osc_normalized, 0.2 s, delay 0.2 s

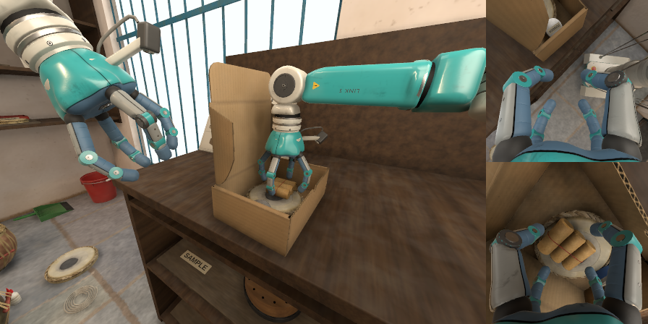R 542 -132 51, 1 0 -100, -75 66 -1, 83, tips 0 -47 123, 48 0 123, 0 49 123, -47 0 123. L 402 98 170, 5 -50 -86, -63 -69 36, 53, tips 0 33 123, 33 0 123, 0 -33 123, -33 0 123. Base. Head -5 21. Camera 171 -7 245, 93 -7 -35, -8 -100 0

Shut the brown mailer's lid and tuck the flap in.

[0.000, 0.005, 0.107, 0.000, 0.000, 0.000, -0.28, 0.000, 0.000, 0.000, 0.000, 0.000, 0.000, 0.000, 0.000, 0.000, 0.000, 0.000, 0.000, 0.000, 0.000, 0.000, 0.000, 0.000, 0.000, 0.16, 0.000, 0.000, 0.000, 0.000, 0.000, 0.000, 0.000, 0.000, 0.000, 0.000, 0.000, 0.000, 0.000, 0.000, 0.000, 0.000, 0.000]
